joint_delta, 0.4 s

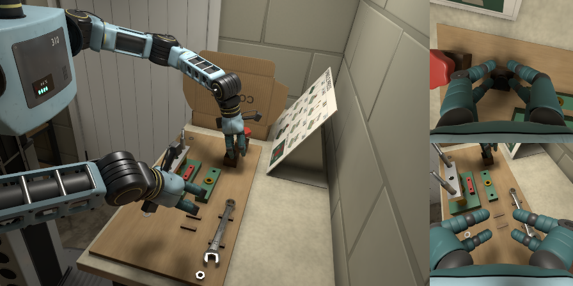R joints 68 74 -83 118 -78 33 -121, 482 -155 992, 37 68 -64, 88 -48 0, 30, tips 19 -23 109, 19 23 109, -19 23 109, -19 -23 109. L joints 74 32 -83 78 -115 75 -42, 598 158 915, 26 1 -97, 0 -100 -1, 16, tips 19 16 130, 19 -16 130, -19 -22 132, -19 21 132. Torso joints 738. Base. Camera 563 -669 1443, -4 85 -52, 99 9 7

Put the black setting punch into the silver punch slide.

R500500500500500500500501t500500501i500501500m500500500r500500500 L500500500499500500500484t500492497i500511496m500517494r500483494 B500500500
